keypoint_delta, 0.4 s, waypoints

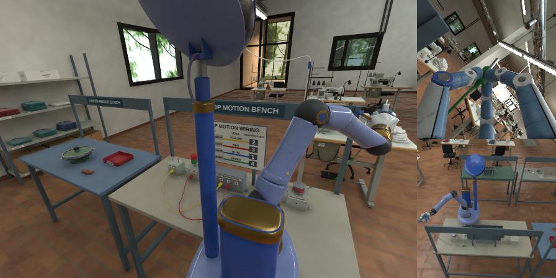R 757 221 799, 62 -33 71, 54 -47 -69, 8, tips 0 -15 145, 6 3 142, -13 8 145. Base. Camera 1604, -2 37 93, 100 5 0

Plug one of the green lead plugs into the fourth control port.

R509432494474474505467483519t498523485i492495494m524477477
